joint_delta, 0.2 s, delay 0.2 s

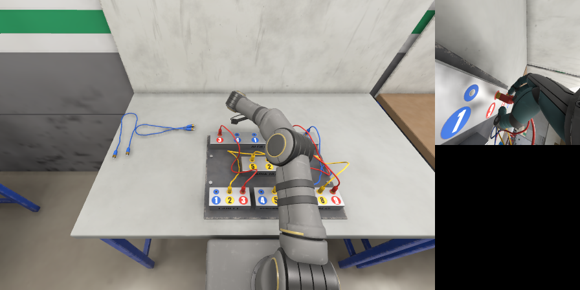R joints 7 66 36 53 96 -95 -127, 575 -71 64, -55 -52 -65, 74 -67 -9, 19, tips 14 17 90, 14 61 91, 5 36 62. Torso joints 524. Base. Head 0 50. Camera 17 159 652, 64 0 -77, 0 -100 0

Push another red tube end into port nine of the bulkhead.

R464490503401501455416499t500500500i500500500m500501501 B500500500
